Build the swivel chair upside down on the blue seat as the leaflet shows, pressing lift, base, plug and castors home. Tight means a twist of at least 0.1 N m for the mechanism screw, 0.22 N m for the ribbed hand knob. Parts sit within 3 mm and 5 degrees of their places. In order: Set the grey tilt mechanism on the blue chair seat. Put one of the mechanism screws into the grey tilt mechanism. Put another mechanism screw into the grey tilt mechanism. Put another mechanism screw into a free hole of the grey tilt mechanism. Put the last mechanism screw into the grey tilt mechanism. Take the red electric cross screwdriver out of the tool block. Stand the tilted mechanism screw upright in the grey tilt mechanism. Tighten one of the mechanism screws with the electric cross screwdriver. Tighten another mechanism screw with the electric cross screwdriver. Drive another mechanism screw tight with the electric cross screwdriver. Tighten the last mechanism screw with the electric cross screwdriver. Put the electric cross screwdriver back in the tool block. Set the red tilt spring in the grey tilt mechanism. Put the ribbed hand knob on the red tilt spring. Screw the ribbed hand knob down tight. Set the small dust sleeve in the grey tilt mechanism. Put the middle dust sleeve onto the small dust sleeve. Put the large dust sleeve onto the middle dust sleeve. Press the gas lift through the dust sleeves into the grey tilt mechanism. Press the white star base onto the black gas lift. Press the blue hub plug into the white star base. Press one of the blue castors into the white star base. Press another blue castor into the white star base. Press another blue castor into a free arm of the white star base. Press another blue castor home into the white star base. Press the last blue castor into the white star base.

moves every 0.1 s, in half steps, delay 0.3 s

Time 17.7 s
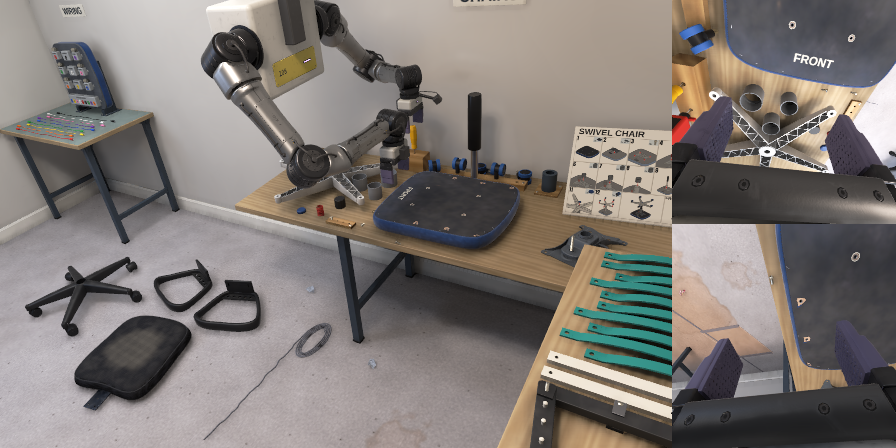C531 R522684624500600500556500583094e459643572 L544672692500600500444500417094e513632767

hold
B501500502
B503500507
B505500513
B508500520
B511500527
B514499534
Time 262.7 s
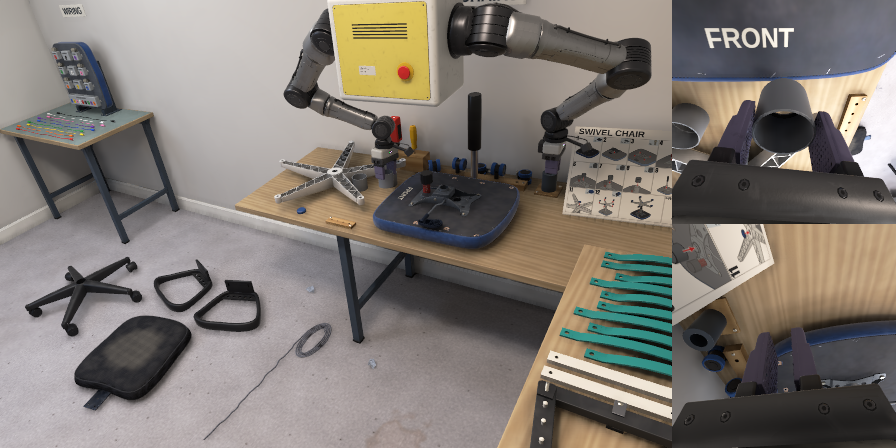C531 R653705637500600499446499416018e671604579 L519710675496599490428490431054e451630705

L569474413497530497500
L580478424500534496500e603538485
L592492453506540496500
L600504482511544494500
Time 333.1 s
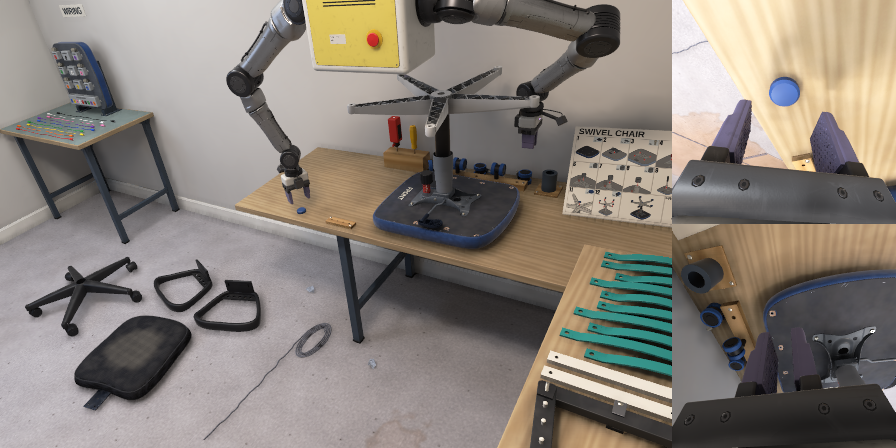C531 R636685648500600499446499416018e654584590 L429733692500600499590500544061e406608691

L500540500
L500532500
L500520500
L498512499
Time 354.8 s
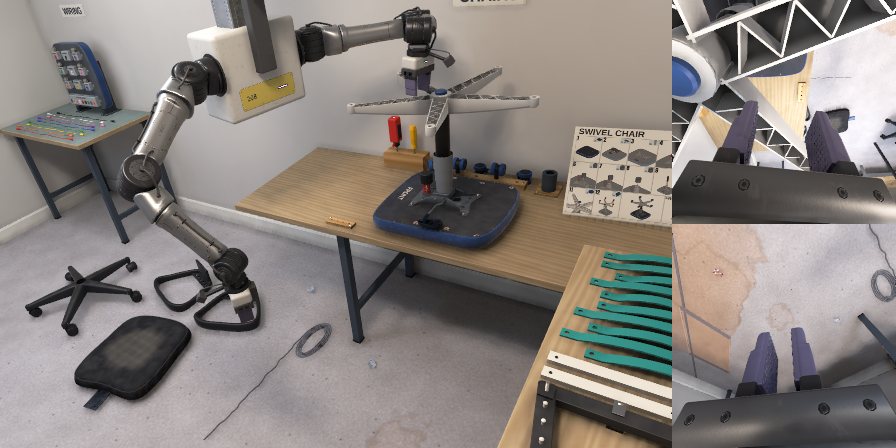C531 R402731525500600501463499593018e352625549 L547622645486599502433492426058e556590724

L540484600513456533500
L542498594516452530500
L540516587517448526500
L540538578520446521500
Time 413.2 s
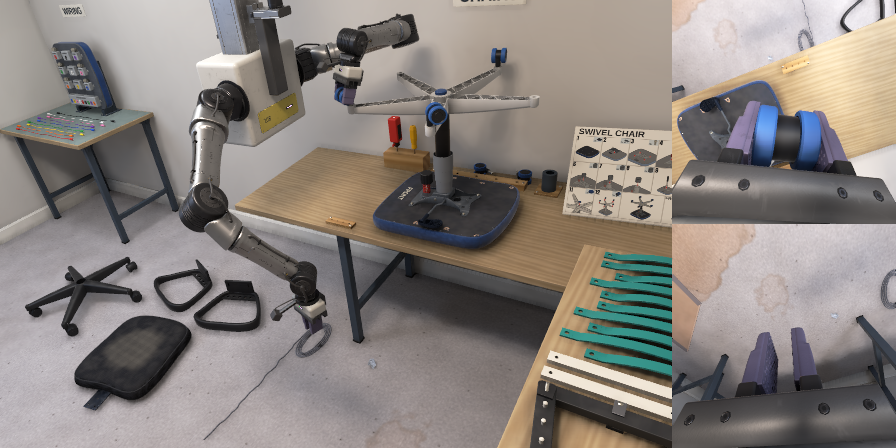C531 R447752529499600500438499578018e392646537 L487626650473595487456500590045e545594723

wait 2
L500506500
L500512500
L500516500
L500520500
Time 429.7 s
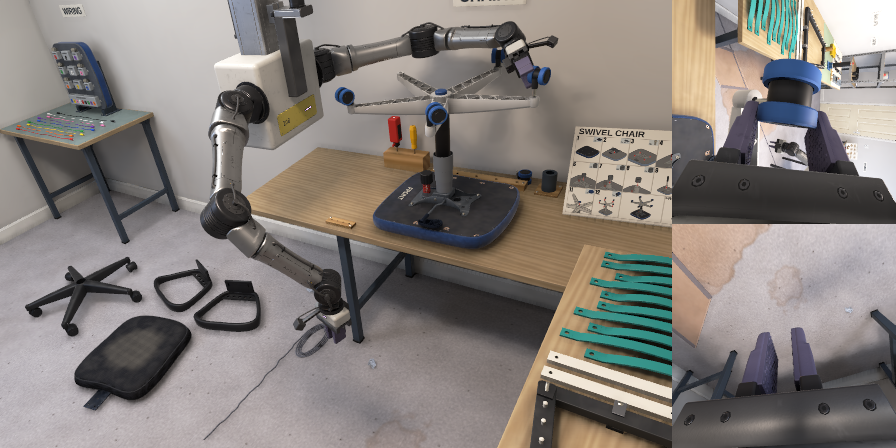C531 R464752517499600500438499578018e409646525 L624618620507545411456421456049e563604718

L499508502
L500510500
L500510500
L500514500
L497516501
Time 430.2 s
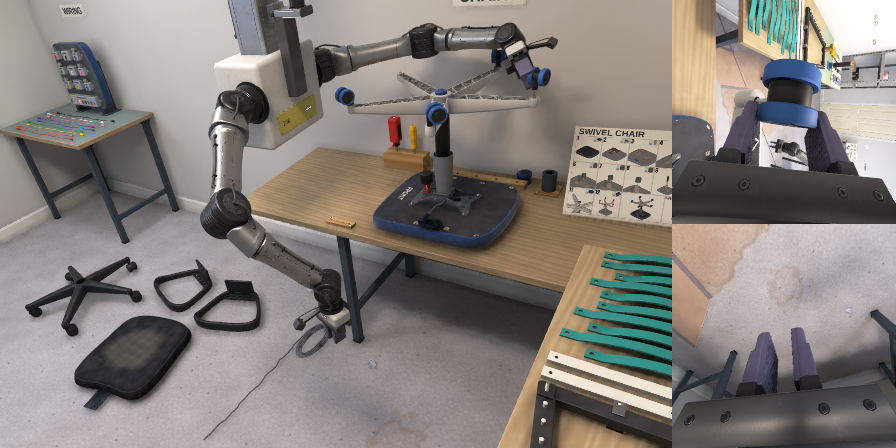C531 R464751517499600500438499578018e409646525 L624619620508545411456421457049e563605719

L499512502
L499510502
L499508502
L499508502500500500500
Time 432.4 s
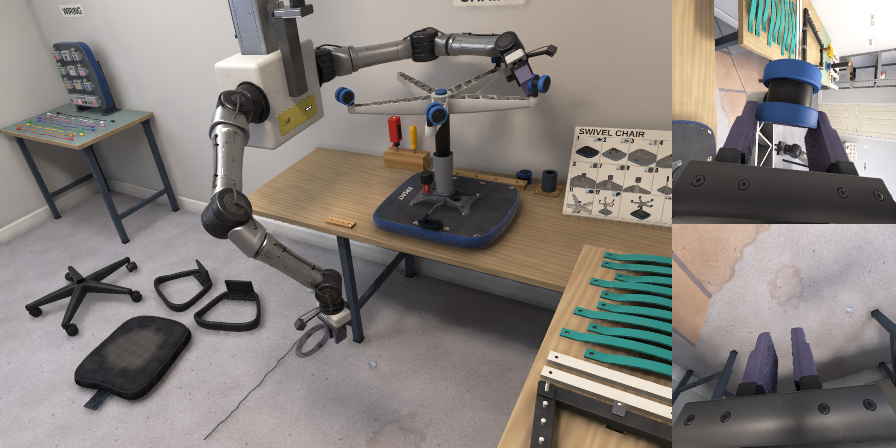C531 R465751517499600500438499578018e409646525 L624624620508542410455421459049e563608720

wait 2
L497524501
L497514501
L497506501
L499498502
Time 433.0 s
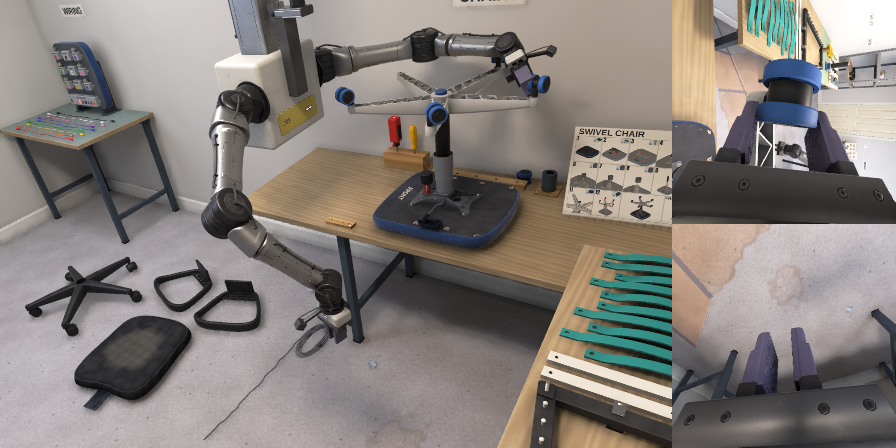C531 R465751517500600500438499578018e409646525 L624625620508542410455421459049e563609720

L499498502
hold
hold
L499498502503500503519
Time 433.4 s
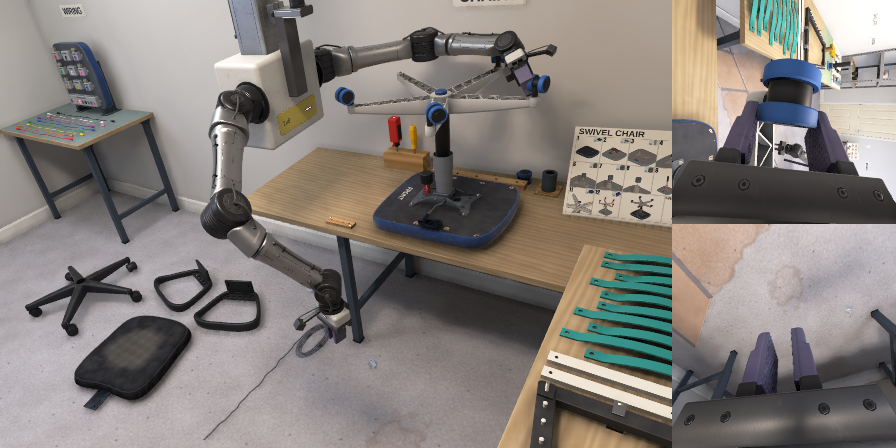C531 R464751517499600500438499578018e409646525 L624624620508544410455421458049e563608719

hold
hold
hold
hold
hold
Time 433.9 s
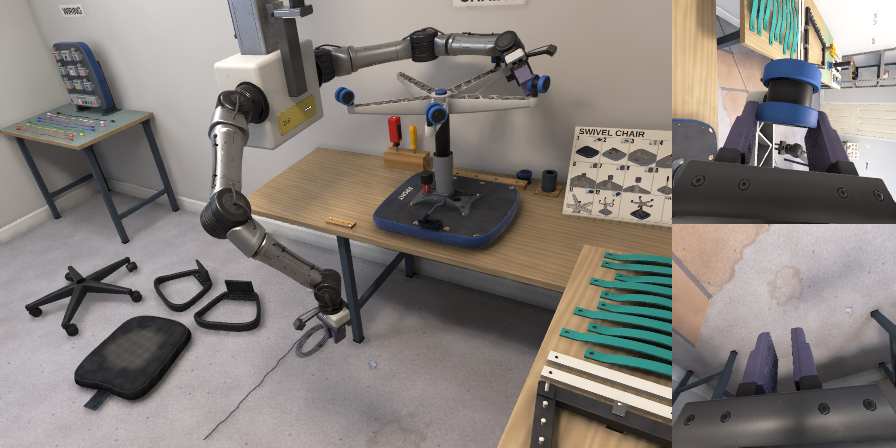C531 R464751517499600500438499578018e409646525 L624624620507544411455421458060e563608719

L499500502
L500492517
L497484535502498501497
L495476556509496499500
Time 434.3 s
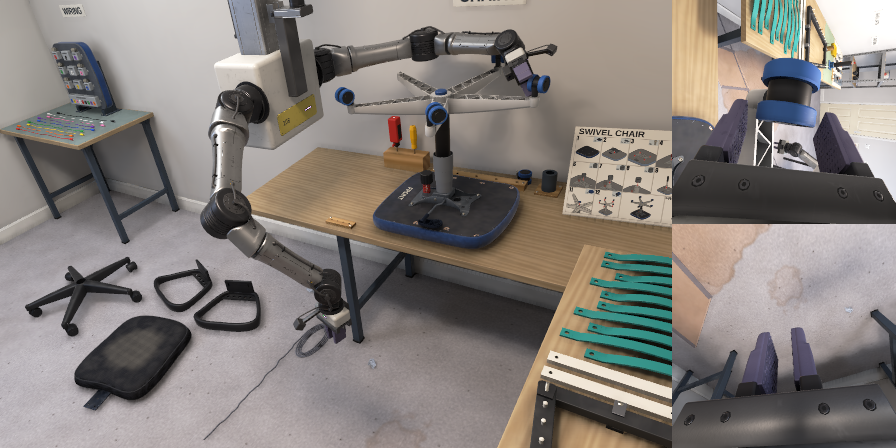C531 R464751517499600500438499578018e409646525 L624624620507545411456421457068e563607719

L492474568520492497500e485452559
L487478570535484499500
L483484571545476501500
L482480583551474503500
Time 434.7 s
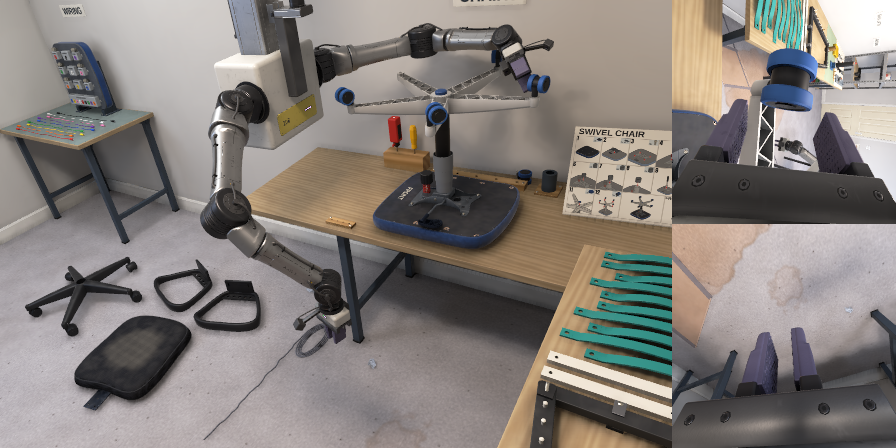C531 R464751517499600500438499578018e409646525 L623620629510549413457424452068e561601729

L480476598553478508500
L477472607551484512500e473442530
L475472611546490514500e475454531
L474472613543494515500e477466530
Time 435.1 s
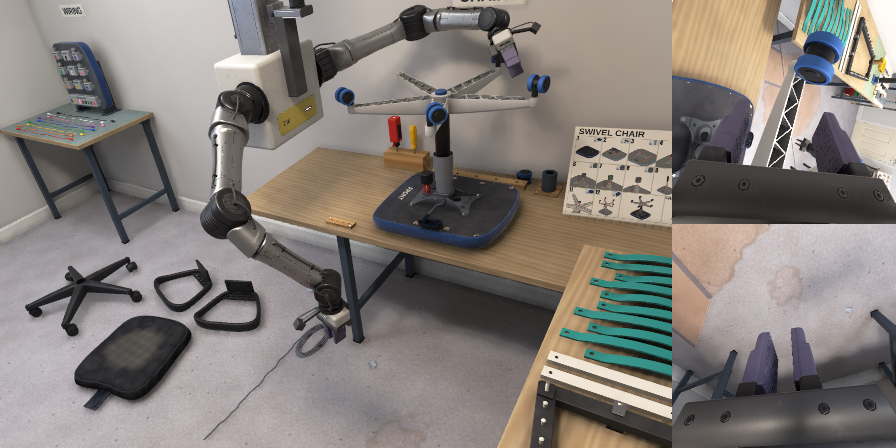C531 R464751517499600500438499578018e409646525 L619615646522575437468445423065e556586738

L474474614541498516500e480476529
L476474615538502517500e480482529
L476474615536504519500e481484527
L476474613532504517500
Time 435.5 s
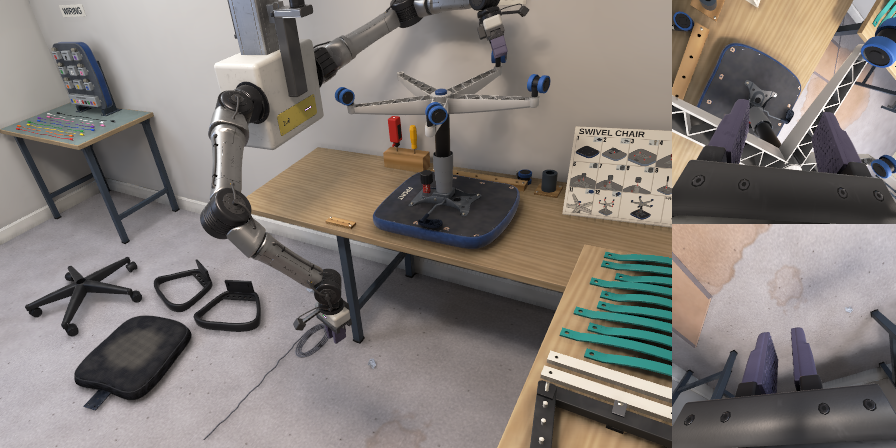C531 R464752517499600500438499578018e409646525 L613609674516595472479475405065e550578746

L478476608528504516500
L481482590521506513500
L486486561513506510500
L494492532
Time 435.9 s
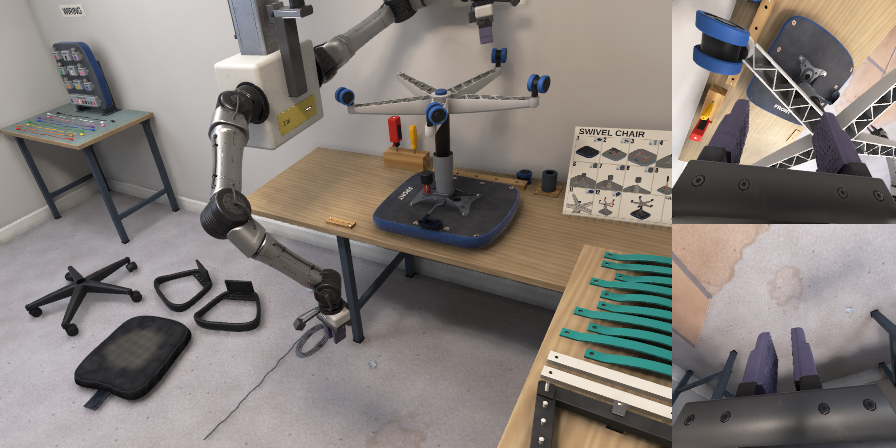C531 R464751517499600500438499578018e409646525 L609604696505600493479494402065e546576753

hold
L500500500
hold
B499501500
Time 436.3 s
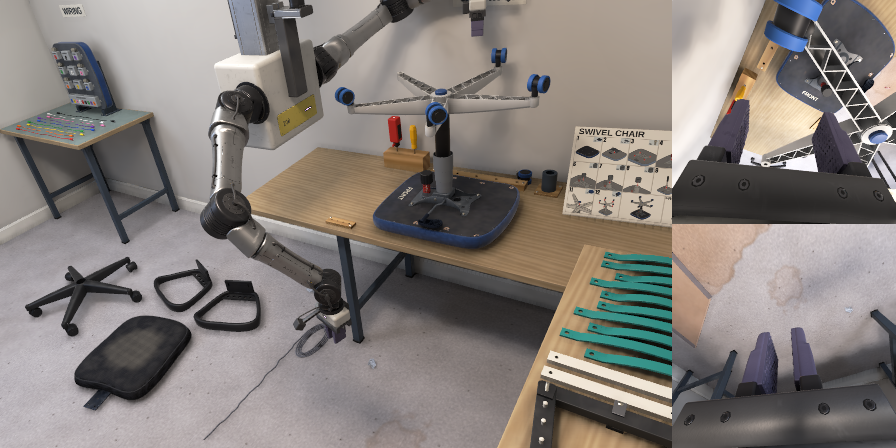C531 R464751517499600500438499578018e409646525 L607601708500600501477501403065e544577756

B491501500
B480500500
B474500500
B479501500
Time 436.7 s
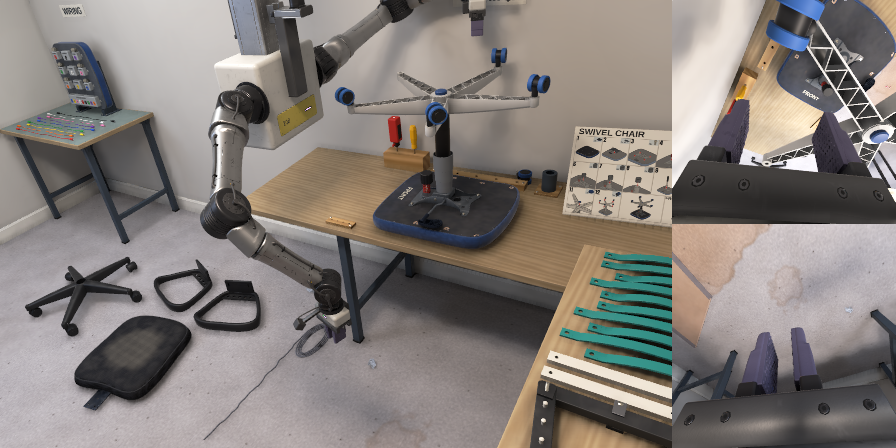C531 R464751518500600500438500578018e408646526 L605601709500600501477501403065e543577757

hold
L510494497500500500500
hold
hold
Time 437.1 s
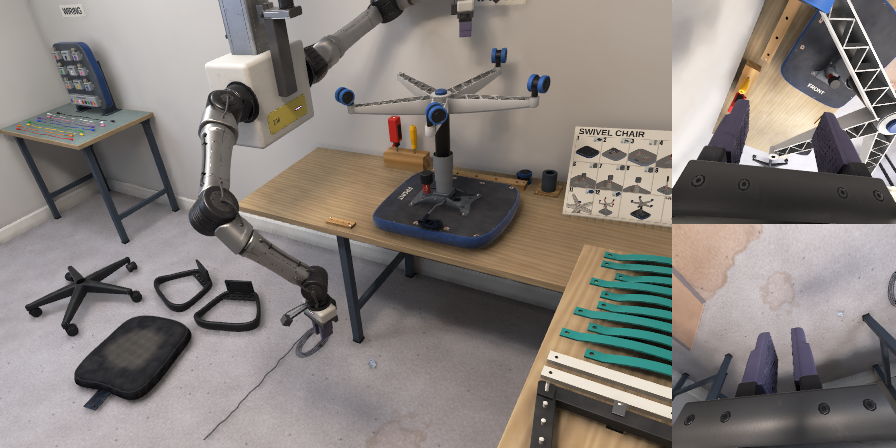C531 R455752524499600501438499578018e401646531 L598602714499600501477501403065e536577762

hold
hold
hold
L501500498
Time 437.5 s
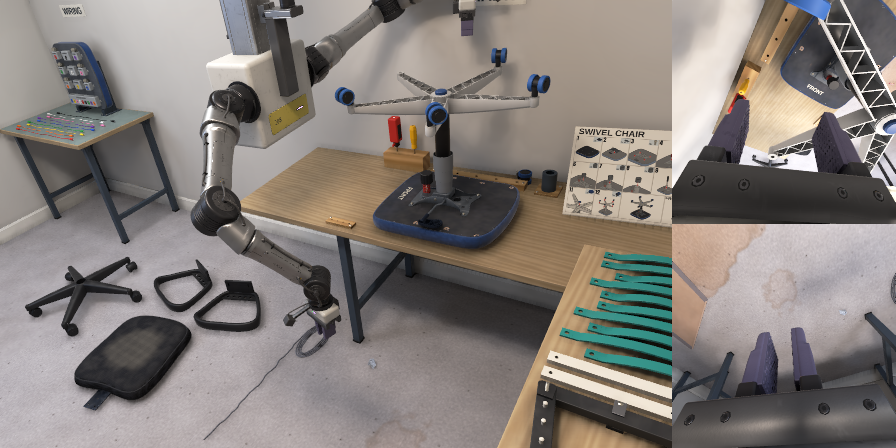C531 R456752523499600501438499578018e401646530 L599601713499600501477501403065e537576761

hold
hold
R500502500
R500506500e500508500 L500506500e500508500
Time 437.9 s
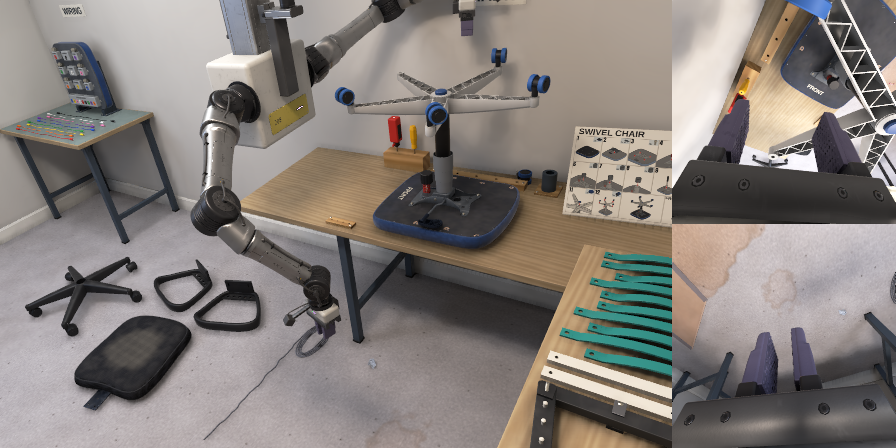C531 R457751522499600500438499578018e401646530 L599601713499600501477501403065e537577761

R500516500e500516500 L500518500e500518500
R500526500e500528500 L500528500e500528500
R500536500e500536500 L500534500e500534500
R500544500e502542501 L500542500e500540500
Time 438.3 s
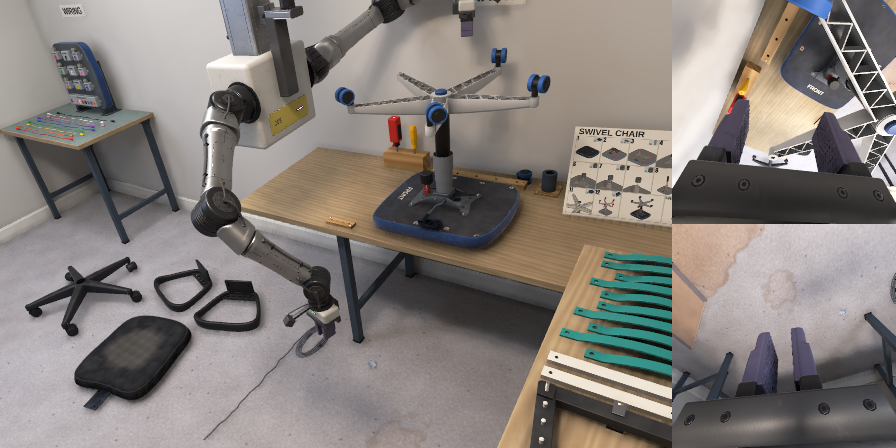C531 R457753522499600500438499578018e401648530 L599603713499600501477501403065e537578761

R500550500e504546501 L500550500e501546503
R500548500e504546501 L500548500e501546503
R500542500e500542500 L500542500e499540502
R500538500e498540499 L500540500e500538500
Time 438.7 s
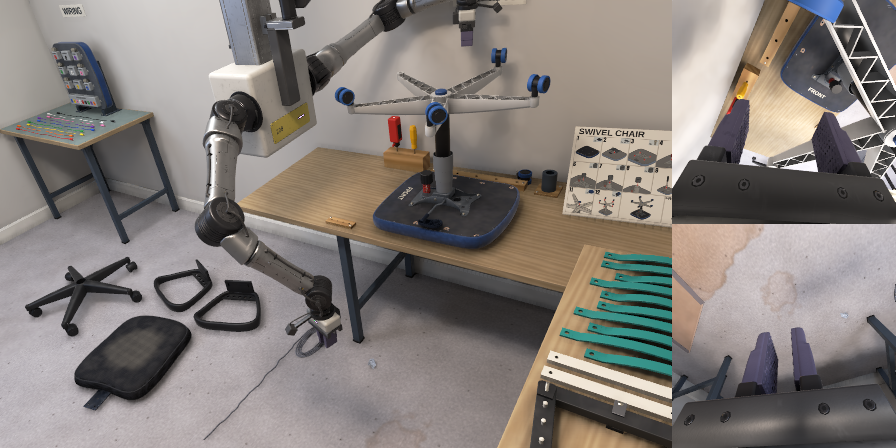C531 R457763522499600500438499578018e402657531 L599613713499600501477501403065e537587761

R500540500e500540500 L500540500e500540500
R498542499e500540500 L500540500e500542500
R500538500e498540499 L500538500e500540500
R500540500e500540500 L500540500e500540500
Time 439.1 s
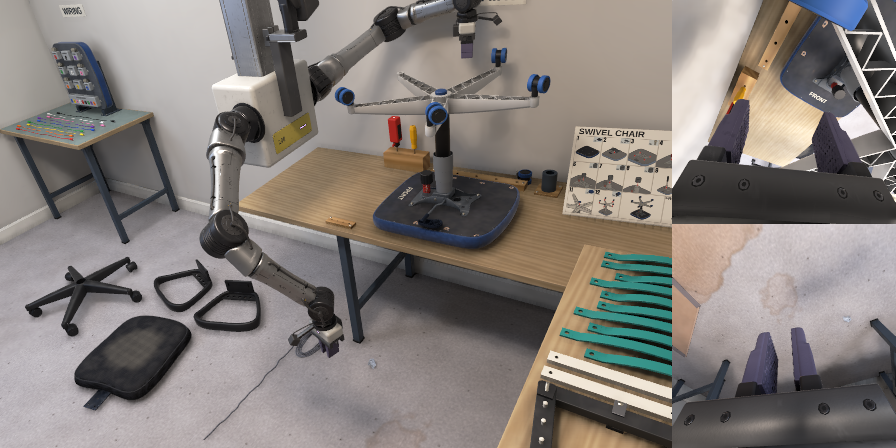C531 R457774522499600500438499578018e402666531 L599623713499600501477501403065e537596761

R500538500e500538500 L500540500e500540500
R500538500e500538500 L500538500e500540500
R501538498e500538500 L500538500e500538500
R500538500e500538500 L500538500e500538500
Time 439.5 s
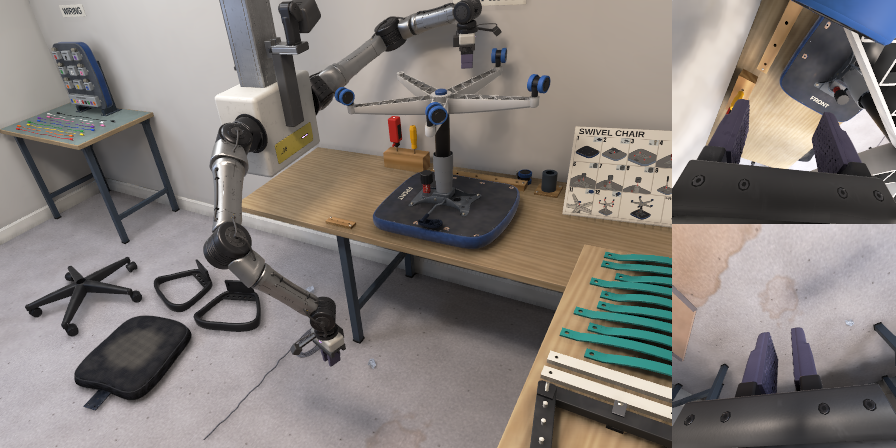C531 R457781522499600500438499578018e402675531 L599631713499600501477501403065e537605761

R500536500e498538499 L500538500e500538500
R500538500e500538500 L499538502e500538500
R500540500e500540500 L500540500e500538500
R500540500e500540500 L500538500e500538500
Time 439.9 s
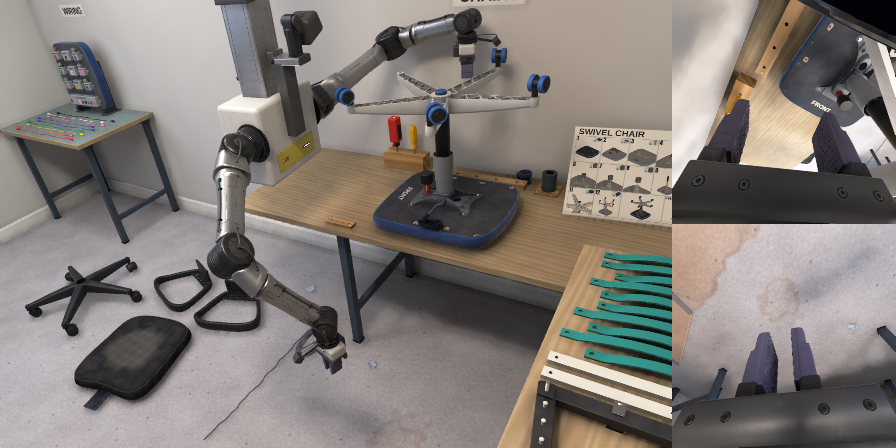C531 R457790522499600500438499578018e402684531 L599639713499600501477501403065e537614761

R500538500e498538499 L500536500e500538500
R500536500e500536500 L500536500e500538500
R500536500e500536500 L500538500e500538500
R500536500e500536500 L500538500e500538500
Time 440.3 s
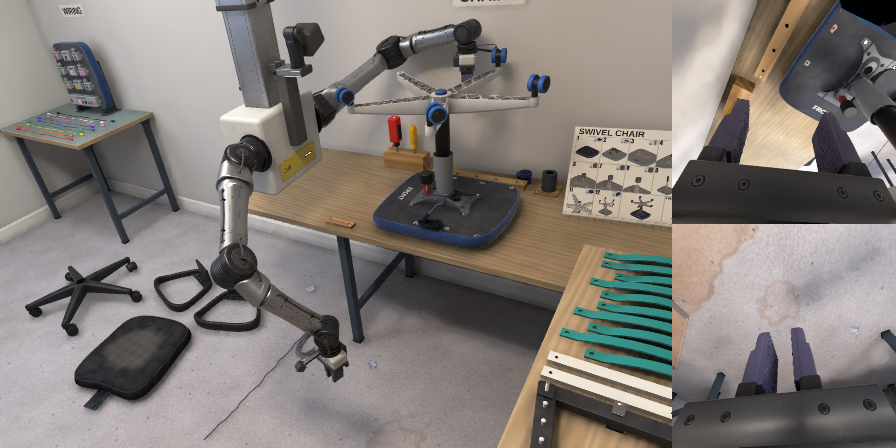C531 R457798522499600500438499578018e402692531 L599648713499600501477501403065e537622761

R500538500e500538500 L500536500e500538500
R500534500e498536499 L500532500e499536497
R500526500e495530496 L500526500e500532496
R500514500e495518496 L500516500e499520497
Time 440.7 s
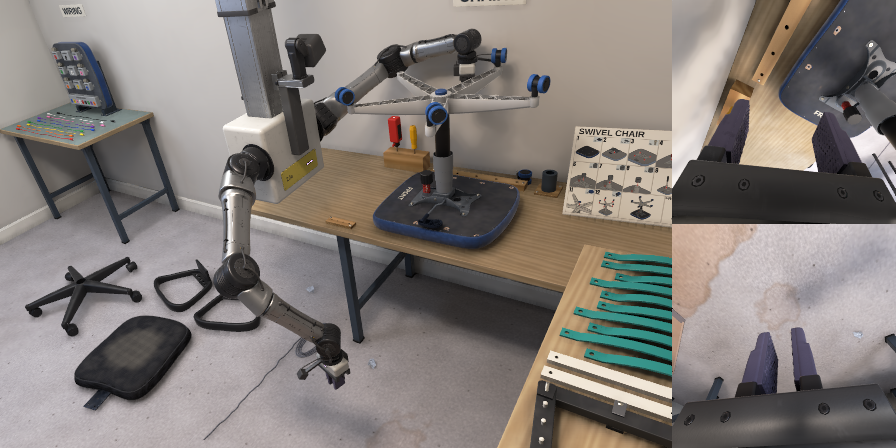C531 R457808522499600500438499578018e402701531 L599657713499600501477501403065e537631761

hold
hold
hold
hold
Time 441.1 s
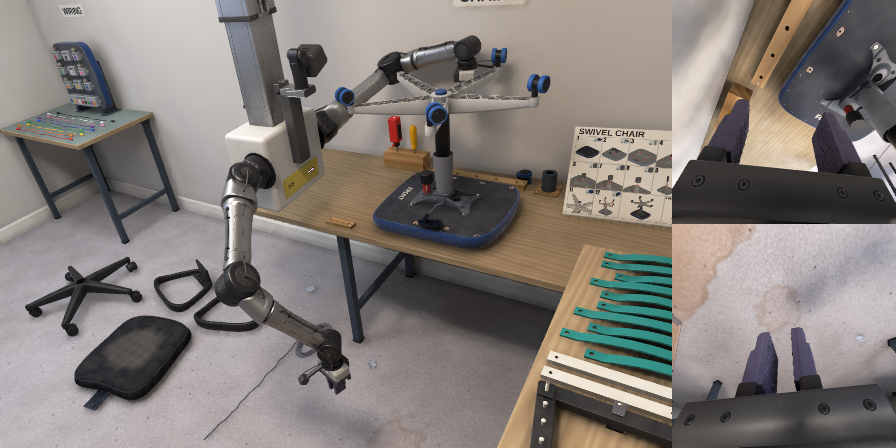C531 R457810522499600500438499578018e401705530 L599660713499600501477501403065e537635761

hold
L513524505497500497500
L530548510493500495500
R500502500 L542570513490500492500
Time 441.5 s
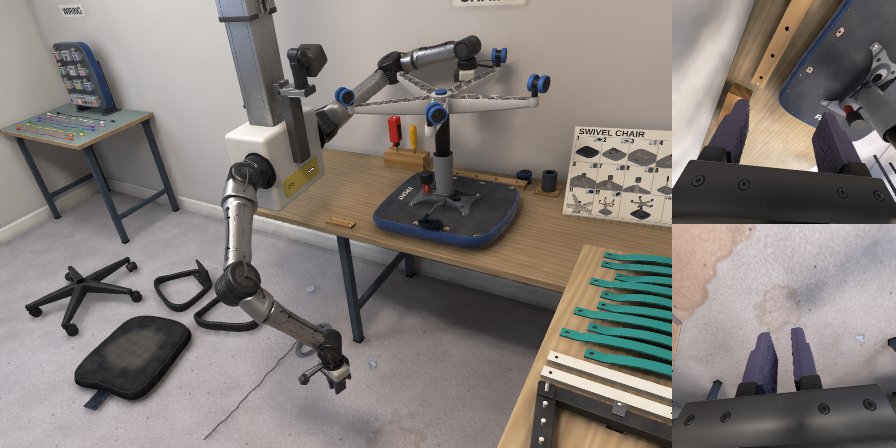C531 R457810522499600500438499578018e401705530 L599660713499600501477501403065e537635761

L550584509489500489500
L553590502489502489500e513534501
L552592493492502488500e514528493
L550592483494504487500e517528485
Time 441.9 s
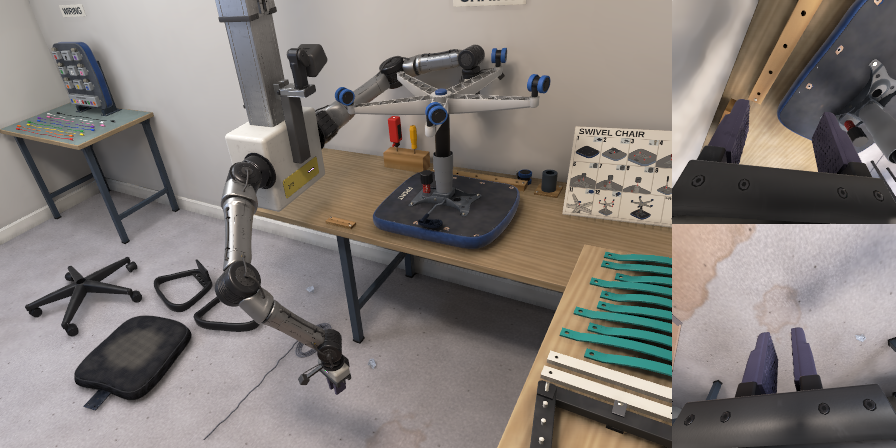C531 R457810522499600500438499578018e401705530 L608674715505600495477496403065e539642763

L547592474494504487500
L546590467495502485500
L545588462496502483500
L548586461495502481500
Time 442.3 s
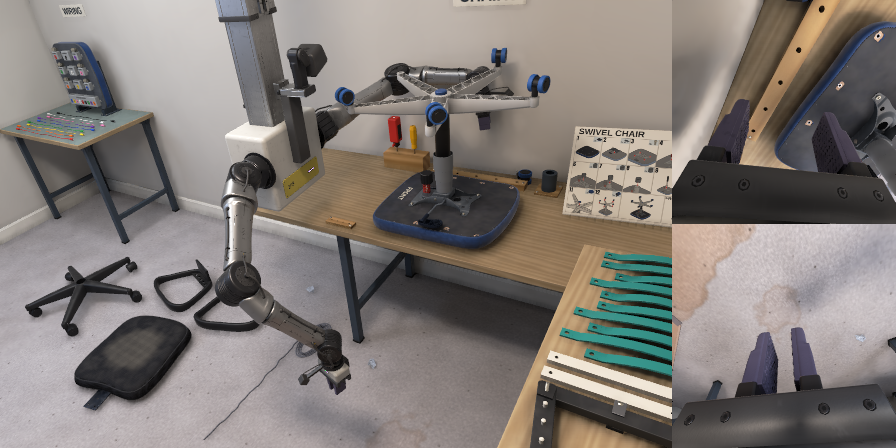C531 R457810522499600500438499578018e401705530 L619694712513599489474493404065e543649759

L552586462496502479500e522530461
L556584468498502473500e519532462
L562578475497502469500e519538462
L555560486499504470500
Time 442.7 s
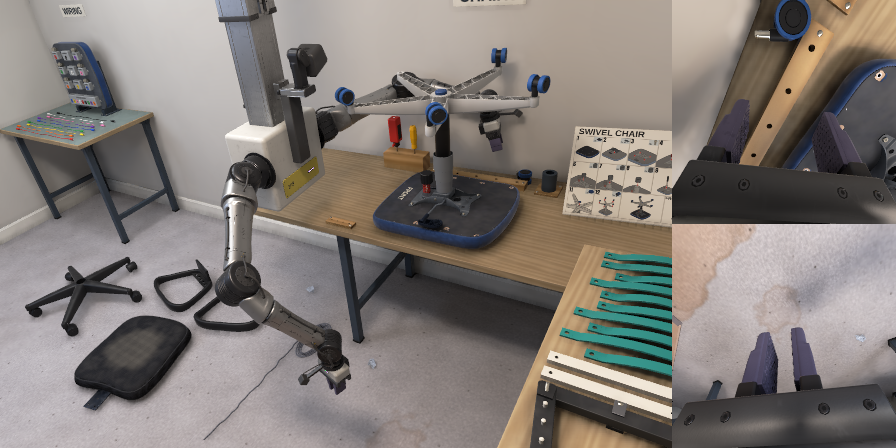C531 R457810522499600500438499578018e401705530 L629714704526595486471494404065e548656752

L542536493500504474500
L524518499500504485500
hold
hold
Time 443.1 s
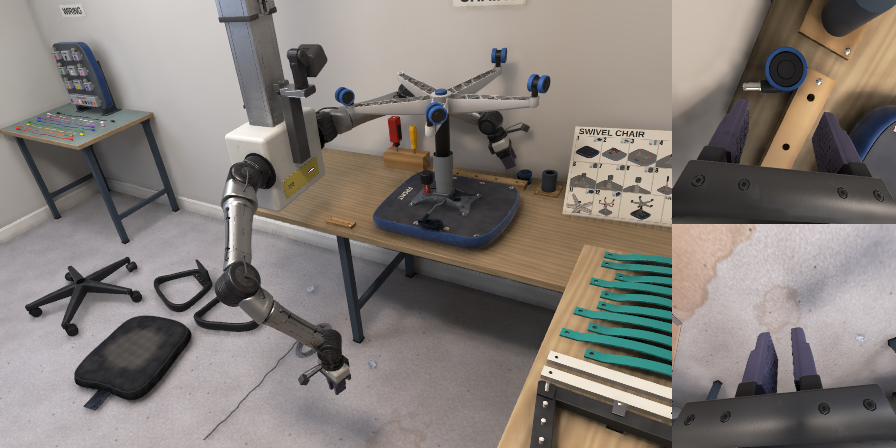C531 R457810522499600500438499578018e401705530 L641727701545588484468499405065e551664746

hold
L516504493500502500500
L530508488500504500500
L539516483500506500500
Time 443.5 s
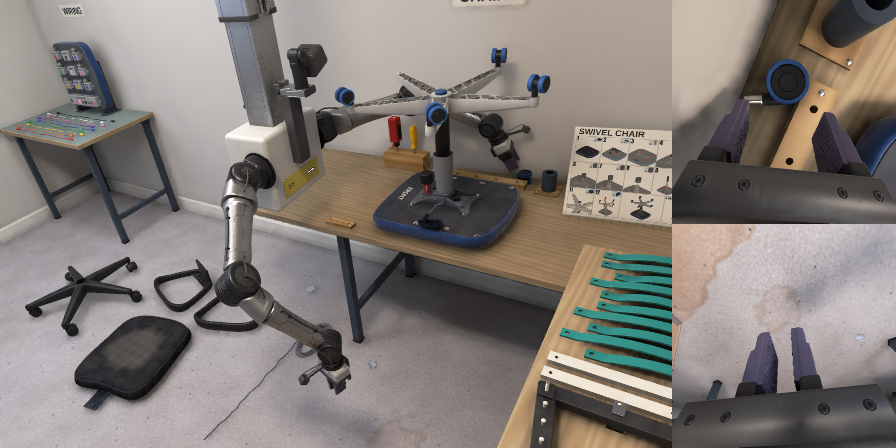C531 R457810522499600500438499578018e401705530 L642727701547587484467500406065e551664745

L540522481501506498500
L531530487501504498500
L523532492
L515528495
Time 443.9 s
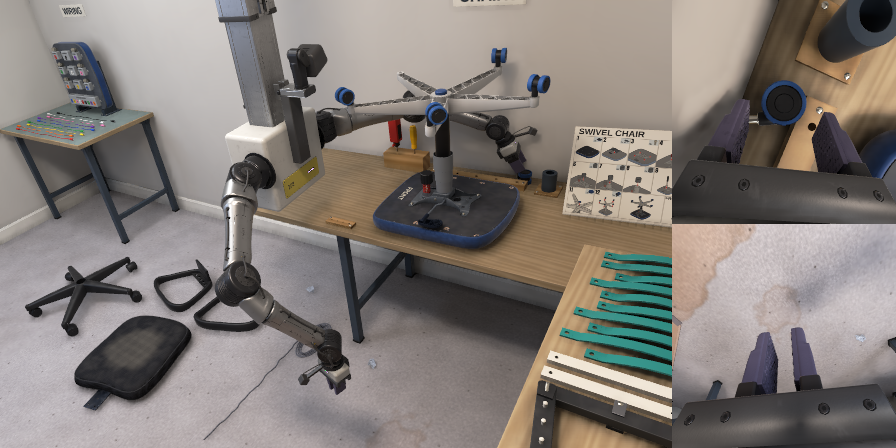C531 R457810522499600500438499578018e401705530 L650732697547587482463500407065e554671734

L510518496
L507508499
L503504499
L500500500
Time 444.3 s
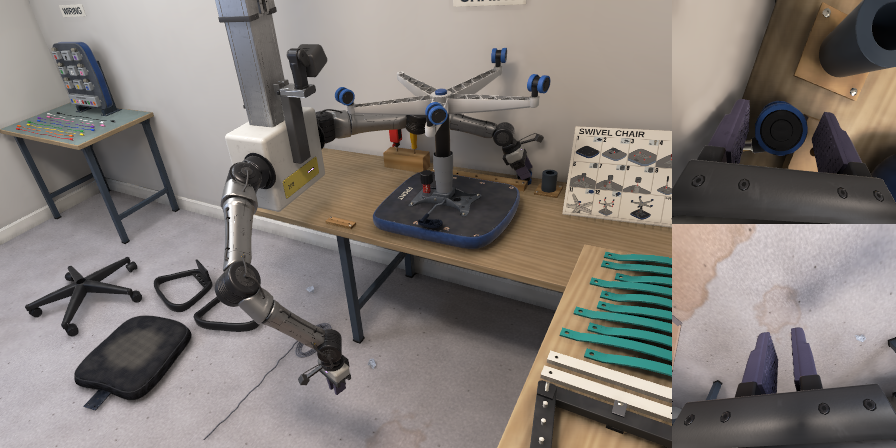C531 R457810522499600500438499578018e401705530 L653737696547587482463500407065e555678725

L500500500500500500460
L500500500500500500460
L500500500500500500460
hold
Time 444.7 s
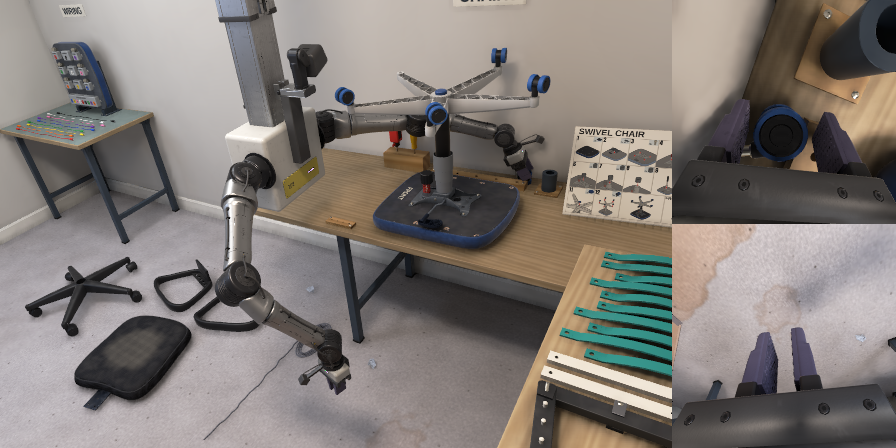C531 R457810522499600500438499578018e401705530 L654737696547587482463501407065e555678725

L500498500500500500460
L500500500500500500490
L500500500500500500490
L500500500500500500490
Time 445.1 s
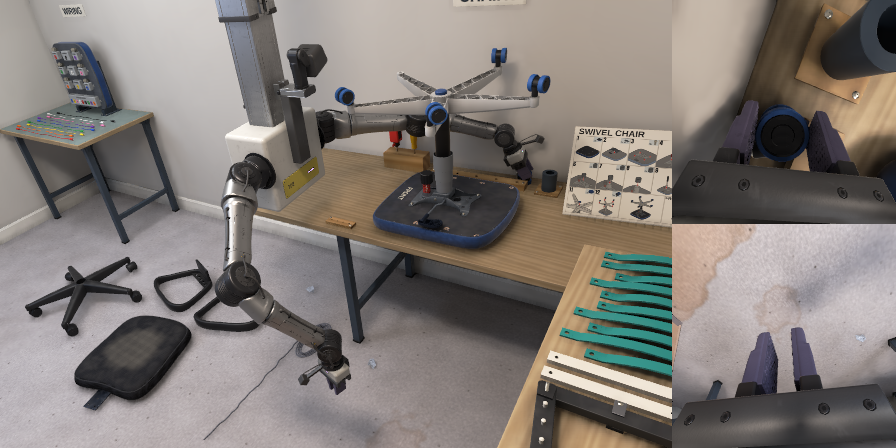C531 R457810522499600500438499578018e401705530 L654737696547587482463501407049e555678725

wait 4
L500484500
L498466499503502499500
L493442497517510490500e499438536
L479426498529516481500
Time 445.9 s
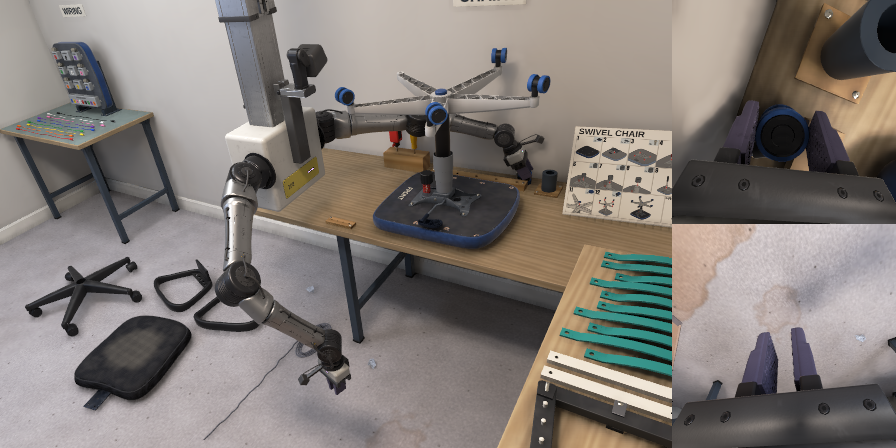C531 R457810522499600500438499578018e401705530 L653735696547587482463501407049e555678725

L458418509520512482500e477418590
L439418519504506484500e466438611
L431416533493496495500e463450604
L432412542487484510500
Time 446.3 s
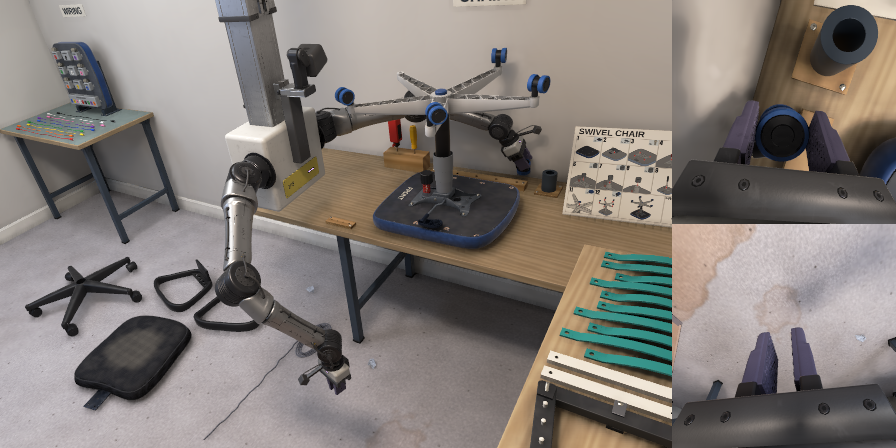C531 R457810522499600500438499578018e401705530 L647719697556582490456519412049e553662738

L436408546489482522500
L439406545494484530500
L439404540500488532500
L435402532504490534500e481460516
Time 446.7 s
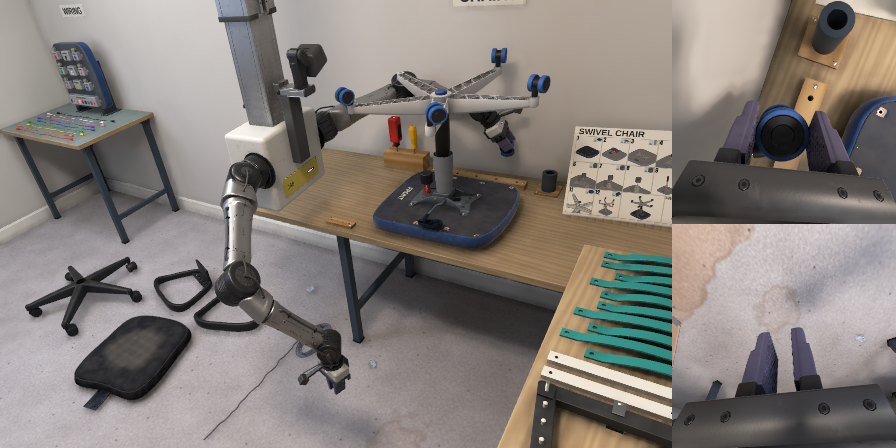C531 R457810522499600500438499578018e401705530 L632699706550586490464510407049e544653758

L430402524504492534500e481458510
L427402516503494531500e484462507
L423402508501492529500e485464505
L425398500500490526500e485462500
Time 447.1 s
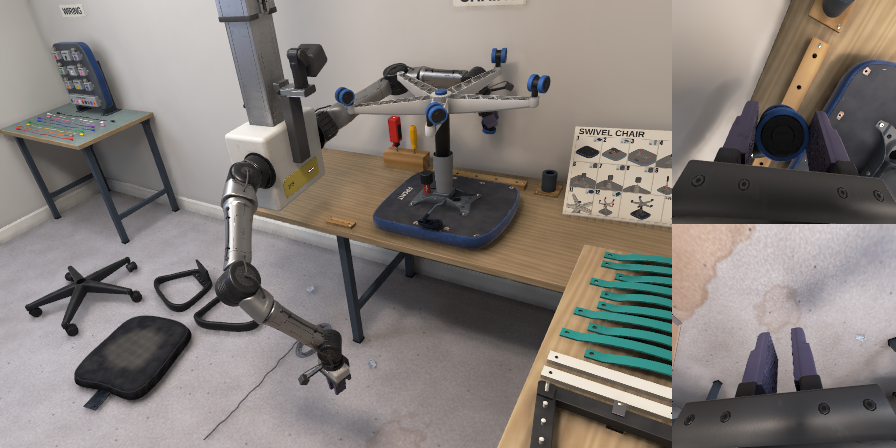C531 R457810522499600500438499578018e401705530 L619681712532595494469504405049e539645764

R500500500 L443394497499492514500e488458493
L466384493e490452481
L480378492497500497500e488444476
L487376490496500488500e484444476
